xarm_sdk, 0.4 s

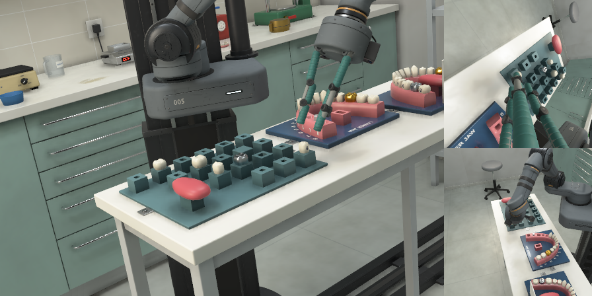R 417 220 53, 27 -51 -82, 58 -59 56, 31. Base. Camera 1458 -62 390, -94 9 -32, 14 98 -14
arm.set_servo_cartesian([417.4, 219.7, 52.7, 145.6, 7.8, 39.6])
arm.set_gripper_position(207)
base.move(0.0, 0.0, 0.0)

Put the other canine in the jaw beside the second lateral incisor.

arm.set_servo_cartesian([420.3, 213.8, 61.5, 157.2, 10.8, 52.4])
